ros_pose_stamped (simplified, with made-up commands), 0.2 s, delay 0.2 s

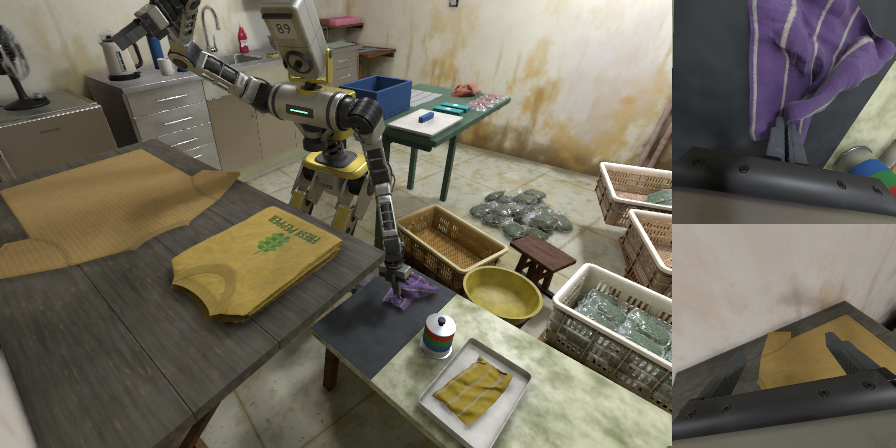R 515 -226 901, 81 -35 -46, -39 -92 1, 110. L 117 422 45, 1 20 -98, 6 98 20, 2. Base. Camera 1018 773 1003, -68 -47 -56, -56 83 -2
right_pose: {position: {x: 0.5146, y: -0.2256, z: 0.9005}, orientation: {x: 0.838, y: -0.168, z: 0.507, w: 0.108}}
right_gripper: {position: 0.1100}
left_pose: {position: {x: 0.1170, y: 0.4215, z: 0.0445}, orientation: {x: 0.032, y: 0.995, z: 0.099, w: 0.002}}
left_gripper: {position: 0.0021}
base: {forward: 0.0000, left: 0.0000, turn_left: 0.000}

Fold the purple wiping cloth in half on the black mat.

right_pose: {position: {x: 0.5147, y: -0.2259, z: 0.9002}, orientation: {x: 0.838, y: -0.168, z: 0.507, w: 0.108}}
left_pose: {position: {x: 0.1207, y: 0.4197, z: 0.0356}, orientation: {x: 0.031, y: 0.995, z: 0.099, w: 0.002}}
left_gripper: {position: 0.0000}
base: {forward: 0.0000, left: 0.0001, turn_left: 0.000}
